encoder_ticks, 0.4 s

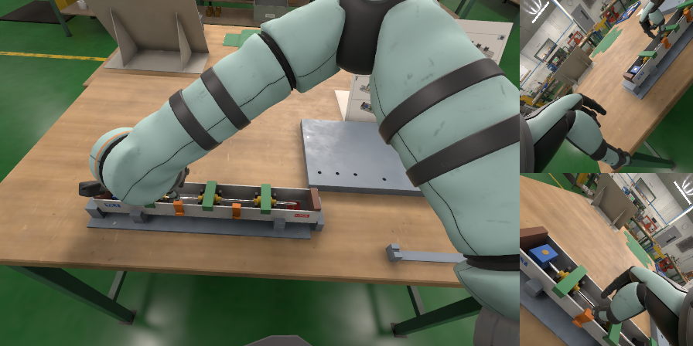R joints 119 27 -101 106 102 -96 156, 463 23 69, 0 0 -100, 94 -34 0, 9, tips 13 24 105, 13 54 106, 6 36 62. L joints 56 113 -49 128 111 -47 25, 424 339 131, 0 0 -100, -91 42 0, 48, tips 13 2 104, 12 -80 105, 5 -36 62. Torso joints 227. Base. Head -18 42. Camera 149 -24 462, 60 -23 -76, -30 -95 5
3399,2353,894,3253,3208,957,3825,9,13,24,105,13,54,106,6,36,62,2680,3336,1486,3501,3306,1516,2331,48,13,2,104,12,-80,105,5,-36,62,227,0,0,2048,1844,2523

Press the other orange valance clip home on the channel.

3406,2356,897,3253,3216,954,3821,8,13,25,105,13,54,106,6,37,62,2679,3335,1485,3500,3305,1516,2331,47,13,2,104,13,-80,104,5,-36,61,227,0,0,2048,1844,2523
